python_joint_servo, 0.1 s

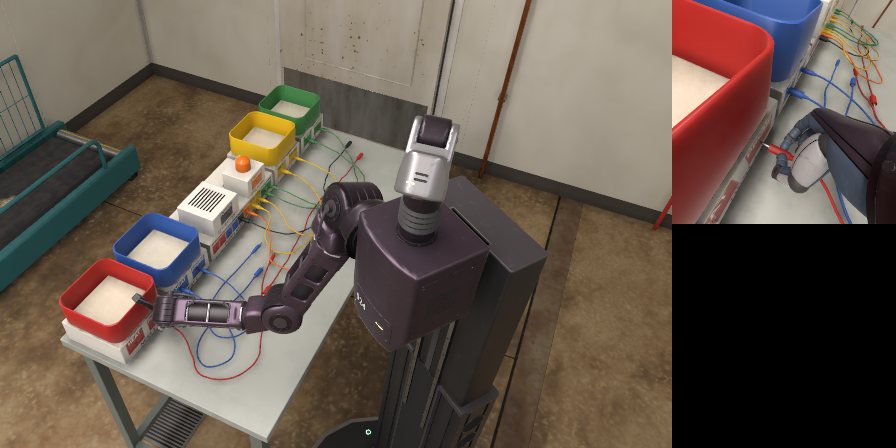R joints 21 5 35 67 -38 -78 125, 420 -449 32, 42 -20 -88, -79 -57 -25, 0, tips 14 30 90, 15 47 92, 5 37 53, -8 36 47, -18 35 43. Torso joints 839. Base. Camera 511 497 1262, -37 -61 -70, -87 49 4
arm.servo_j([0.360, 0.085, 0.617, 1.175, -0.668, -1.354, 2.177])
arm.gripper.move(0.000)
arm.move_thumb(0.014, 0.030, 0.090)
arm.move_index(0.015, 0.047, 0.092)
arm.move_middle(0.005, 0.037, 0.053)
arm.move_ring(-0.008, 0.036, 0.047)
arm.move_little(-0.018, 0.035, 0.043)
torso.move(0.839)
base.move(0.000, 0.000, 0.000)

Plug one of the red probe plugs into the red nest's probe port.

arm.servo_j([0.335, 0.060, 0.615, 1.224, -0.671, -1.368, 2.171])
arm.gripper.move(0.001)
arm.move_thumb(0.016, 0.039, 0.086)
arm.move_index(0.017, 0.038, 0.087)
arm.move_little(-0.019, 0.035, 0.043)
